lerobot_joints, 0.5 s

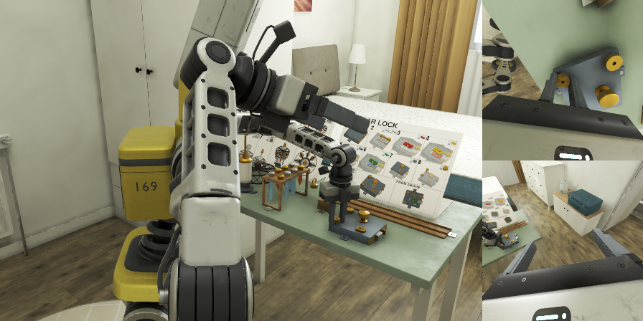R joints 42 87 45 140 -70 100 34, 251 -294 492, 90 13 -42, 24 -95 22, 110. L joints 74 50 -89 98 -102 80 148, 447 236 40, 0 0 -100, 99 15 0, 24. Torso joints 357. Base. Camera 65 -882 652, 7 94 -34, 100 -8 0
{"right_j1.pos": 41.9, "right_j2.pos": 87.1, "right_j3.pos": 45.2, "right_j4.pos": 139.5, "right_j5.pos": -69.7, "right_j6.pos": 100.1, "right_j7.pos": 33.7, "right_grip.pos": 100, "left_j1.pos": 73.7, "left_j2.pos": 50.1, "left_j3.pos": -89.2, "left_j4.pos": 98.4, "left_j5.pos": -102.2, "left_j6.pos": 80.2, "left_j7.pos": 147.8, "left_grip.pos": 22, "t1.pos": 356.9, "forward.pos": 0.0, "left.pos": 0.0, "turn_left.pos": 0.0}

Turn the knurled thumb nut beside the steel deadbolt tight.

{"right_j1.pos": 41.8, "right_j2.pos": 87.1, "right_j3.pos": 45.0, "right_j4.pos": 139.5, "right_j5.pos": -69.9, "right_j6.pos": 100.1, "right_j7.pos": 33.6, "right_grip.pos": 100, "left_j1.pos": 76.4, "left_j2.pos": 49.9, "left_j3.pos": -93.0, "left_j4.pos": 98.2, "left_j5.pos": -101.0, "left_j6.pos": 78.3, "left_j7.pos": 82.5, "left_grip.pos": 12, "t1.pos": 357.1, "forward.pos": 0.0, "left.pos": 0.0, "turn_left.pos": 0.0}
